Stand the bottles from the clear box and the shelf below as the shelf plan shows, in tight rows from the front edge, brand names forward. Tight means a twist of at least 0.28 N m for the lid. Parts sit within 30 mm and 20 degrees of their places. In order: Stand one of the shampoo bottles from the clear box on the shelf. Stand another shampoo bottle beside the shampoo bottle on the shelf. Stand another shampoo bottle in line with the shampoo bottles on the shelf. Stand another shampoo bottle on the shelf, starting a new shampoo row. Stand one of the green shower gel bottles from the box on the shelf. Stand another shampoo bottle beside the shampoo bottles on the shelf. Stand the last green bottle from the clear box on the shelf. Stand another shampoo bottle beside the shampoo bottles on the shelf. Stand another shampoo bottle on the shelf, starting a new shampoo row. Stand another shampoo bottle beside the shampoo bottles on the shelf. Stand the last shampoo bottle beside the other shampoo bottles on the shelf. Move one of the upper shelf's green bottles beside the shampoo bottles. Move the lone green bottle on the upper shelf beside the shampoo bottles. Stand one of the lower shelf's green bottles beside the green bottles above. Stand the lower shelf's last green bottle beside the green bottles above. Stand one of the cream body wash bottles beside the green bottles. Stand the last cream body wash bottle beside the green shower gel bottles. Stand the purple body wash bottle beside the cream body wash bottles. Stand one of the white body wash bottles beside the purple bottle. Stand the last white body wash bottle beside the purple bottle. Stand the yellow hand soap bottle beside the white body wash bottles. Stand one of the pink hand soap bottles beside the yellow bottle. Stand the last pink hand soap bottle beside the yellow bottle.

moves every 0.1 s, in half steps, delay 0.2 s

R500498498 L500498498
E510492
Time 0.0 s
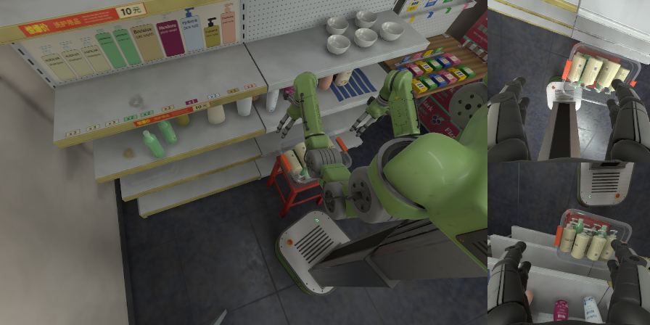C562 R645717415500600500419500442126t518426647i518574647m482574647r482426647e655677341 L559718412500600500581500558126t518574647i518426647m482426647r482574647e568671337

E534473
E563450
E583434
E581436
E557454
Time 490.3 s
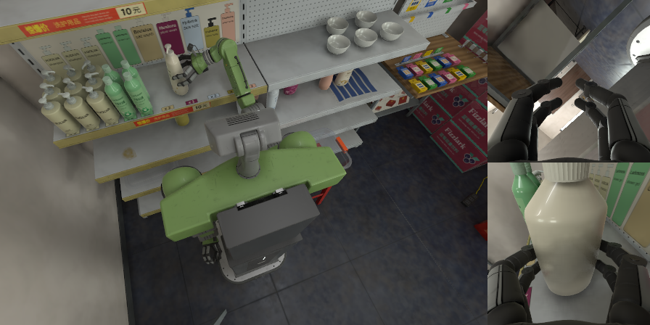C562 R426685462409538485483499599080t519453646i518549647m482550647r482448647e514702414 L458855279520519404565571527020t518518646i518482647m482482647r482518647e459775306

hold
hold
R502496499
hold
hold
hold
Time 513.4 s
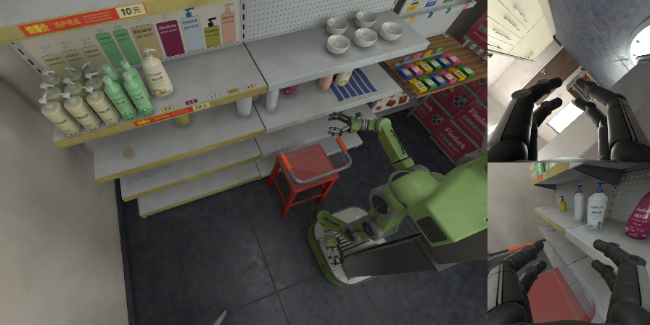C562 R632761451403518518518500598076t519454646i518546646m482546647r482454647e723762370 L642855278519519404565571527020t518518646i518482647m482482647r482518647e642775306

B499433500
B499436500
B499439500
B500442500
B500447500
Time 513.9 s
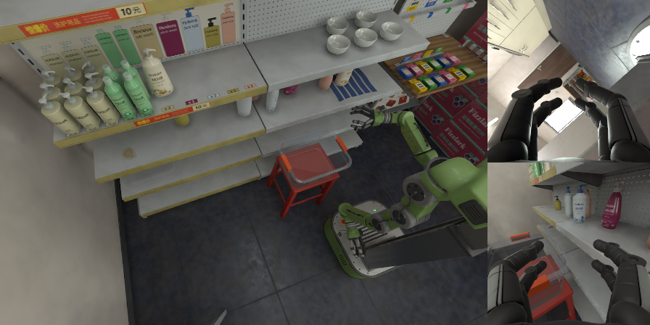C562 R665761462403518518518500598076t519454646i518546646m482546647r482454647e756762381 L675855289519519404565571527020t518518646i518482647m482482647r482518647e675775317

B499451500
B499455500
B499459500
B500465500
B500470500
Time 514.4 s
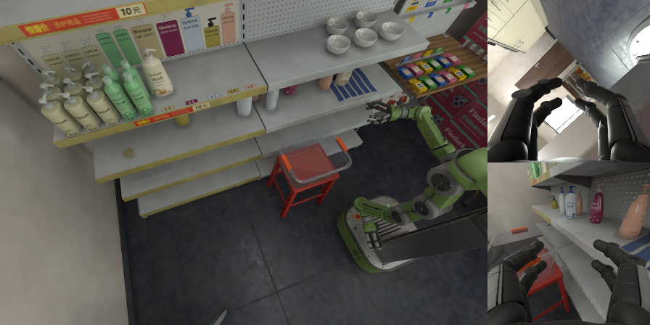C562 R689760470403517518518500598076t519454646i518546646m482546647r482454647e779762389 L699855298519519404565571527020t518518646i518482647m482482647r482518647e699775325

B500475500
B499480500
B499485500
B500491500
hold
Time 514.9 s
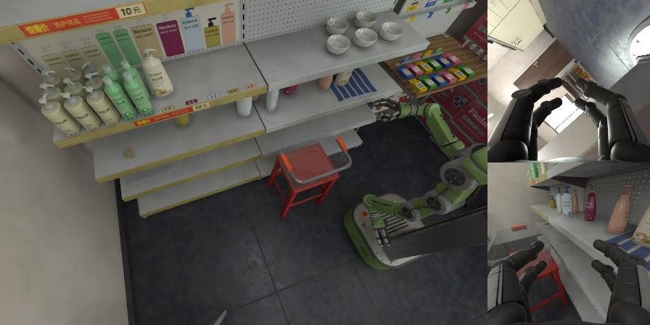C562 R701761474403517518518501598076t519454646i518546646m482546647r482454647e791762393 L711855302519519404565571527020t518518646i518482647m482482647r482518647e711775329

hold
hold
hold
hold
hold
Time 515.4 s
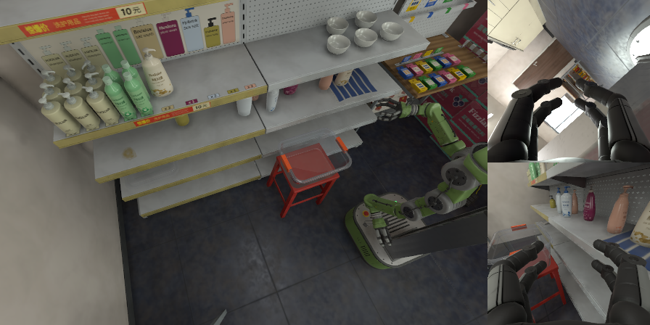C562 R701761475403518518518500598076t519454646i518546646m482546647r482454647e792762394 L711855302519519404566571527020t518518646i518482647m482482647r482518647e712775330

B503499500
B510497500
B521493500
B533489500
B544485500
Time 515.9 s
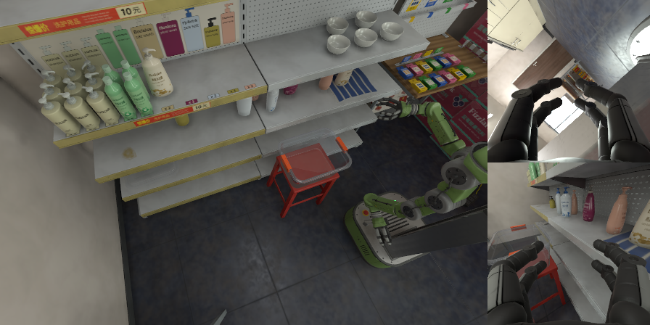C562 R701760478403518518518500598076t519454646i518546646m482546647r482454647e792762398 L711855305519519404565570527020t518518646i518482647m482482647r482518647e711775334

B552483500
B558481499
B562480499
B564479500
B564479500
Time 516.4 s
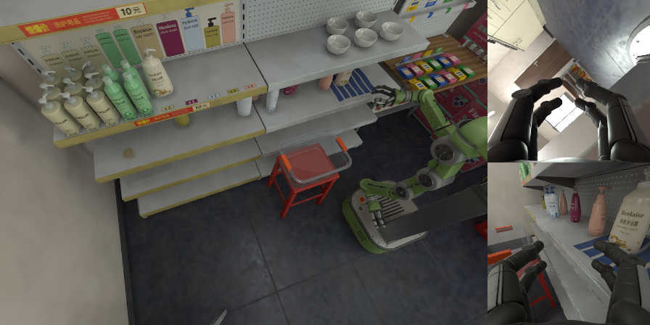C562 R701760508403518518518500598076t519454646i518546646m482546647r482454647e791762426 L710855335519519404565571527020t518518646i518482647m482482647r482518647e711775363

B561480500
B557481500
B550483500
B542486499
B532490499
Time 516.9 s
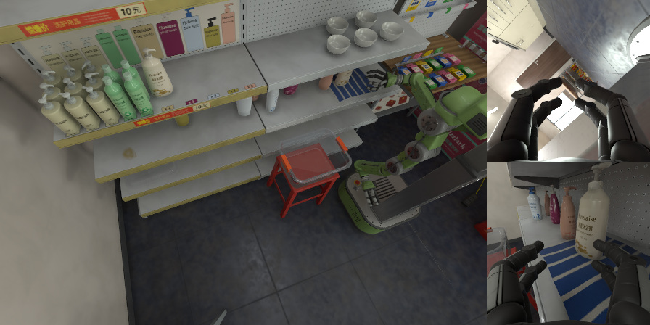C562 R700761541403518518518501598076t519454646i518546646m482546647r482454647e791762459 L710855368519519404565571527020t518518646i518482647m482482647r482518647e710775395

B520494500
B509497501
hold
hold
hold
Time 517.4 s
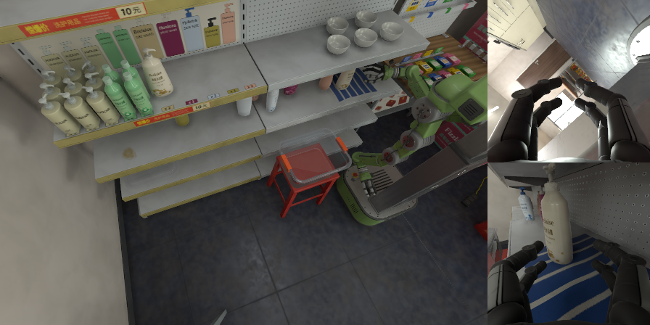C562 R700760550403518518518500598076t519454646i518546646m482546647r482454647e790762469 L710855378519519404565571527020t518518646i518482647m482482647r482518647e710775405

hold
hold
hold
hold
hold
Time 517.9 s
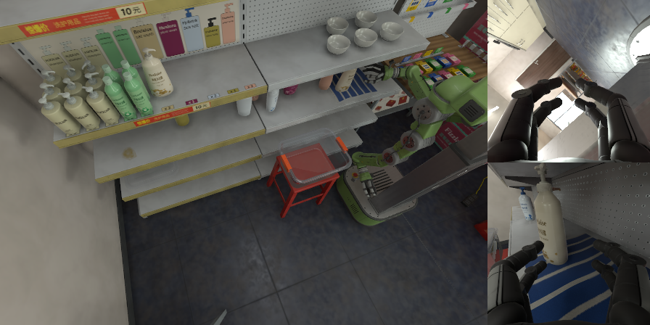C562 R700761551403518518518501598076t519454646i518546646m482546647r482454647e790762469 L710855378519519404565571527020t518518646i518482647m482482647r482518647e710775405

R481500480t499495500i500505500m500505500r500495499
R461502462t499489500i500511500m500510500r500490499
R440502455t500489500i500511500m500511500r500489500
R428502460t500493500
R421504477502498501500
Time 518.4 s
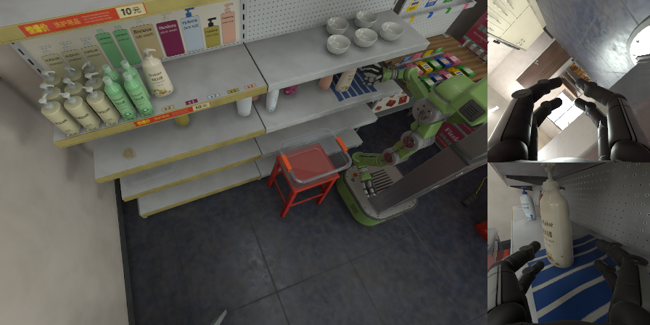C562 R693761545403518518518500598094t518445646i518555647m482555647r482446647e789763466 L710855378519519404565571527020t518518646i518482647m482482647r482518647e710775405

R424504496
R431504509
R441506510
R456502508
R472500504
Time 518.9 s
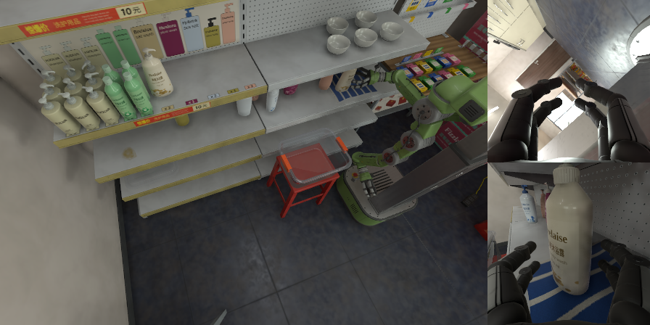C562 R673763543403517517517500598099t518442647i518557647m482558647r482442647e781761472 L710855378519519404566571527020t518518646i518482647m482482647r482518647e710775405

R487498500
hold
hold
hold
hold
hold
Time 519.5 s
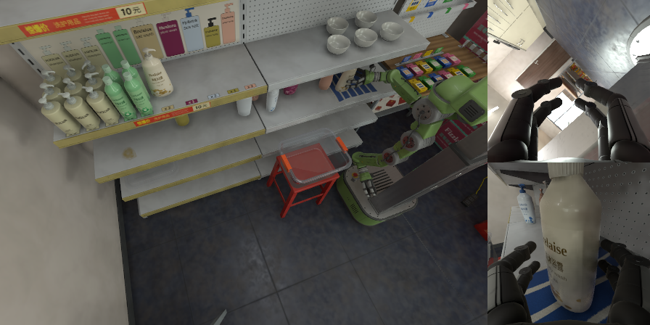C562 R669763544403517517517500598099t518442647i518557647m482558647r482442647e779760473 L710855378519519404566571527020t518518646i518482647m482482647r482518647e710775405

hold
R502500499
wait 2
R502498501
hold
Rt500507500i500495500m500496500r500504500
hold
Ri500495500m500496500r500504500
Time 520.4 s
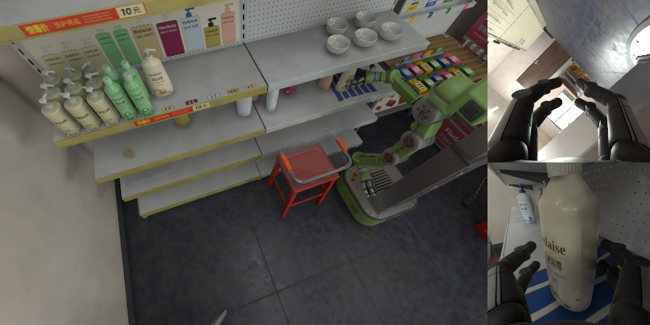C562 R670763544403517517517500598099t518443647i518557647m482558647r482442647e779760474 L710855378519519404566571527020t518518646i518482647m482482647r482518647e710775405

Ri500495500m500496500r500504500
Ri500495500m500496500r500504500
Ri500495500m500496500r500504500
Rt500502500i500495500m500496500r500504500
Rt500503500i500495500m500495500r500504500
Rt500503500i500495500m500495500r500504500
Rt500503500i500495500m500495500r500505500
